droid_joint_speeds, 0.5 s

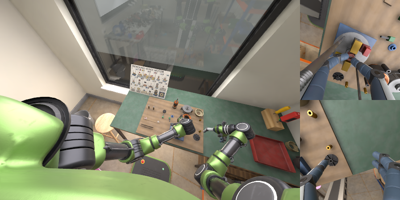R joints 33 6 98 39 -111 85, 454 -387 109, -1 -3 -100, -26 -96 3, 108, tips 0 -63 145, 12 62 146, -12 62 146. L joints -51 12 89 -34 -83 -110, 436 -132 102, 0 -9 -100, 95 31 -3, 27, tips 0 10 146, 12 -11 147, -12 -57 147. Torso joints 767. Base. Camera 102 19 912, 54 17 -82, 29 -96 0

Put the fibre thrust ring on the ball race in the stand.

[0.00, 0.00, 0.00, 0.00, 0.00, 0.00, 0.14, 0.000, 0.000, 0.000, 0.000, 0.000, 0.000, 0.000, 0.000, 0.000, 0.00, 0.00, -0.03, 0.00, 0.03, 0.02, 0.90, 0.000, 0.000, 0.000, 0.000, 0.000, 0.000, 0.000, 0.000, 0.000, 0.000, 0.000, 0.000, 0.000]
